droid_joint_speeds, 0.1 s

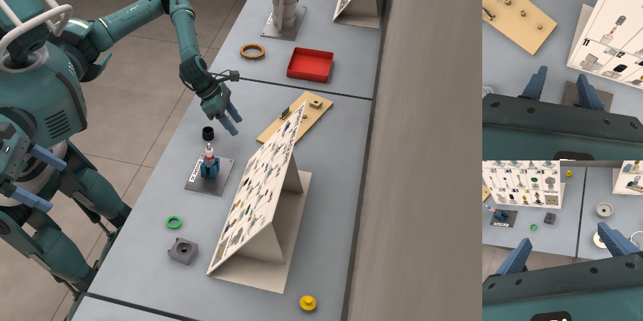R joints 70 127 -22 139 -54 64 11, 285 -323 343, 72 17 -67, 29 -95 8, 110. L joints 112 48 -115 116 -115 65 80, 520 198 121, 56 1 -83, 7 -100 3, 50. Torso joints 360. Base. Camera 818 -903 1092, -18 69 -70, 97 25 1

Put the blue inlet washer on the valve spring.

[0.01, 0.00, 0.00, 0.00, 0.00, 0.00, 0.00, 0.00, -0.21, -0.23, -0.04, -0.72, 0.00, 0.27, 0.39, 0.54, 0.000, 0.000, 0.000, 0.00]
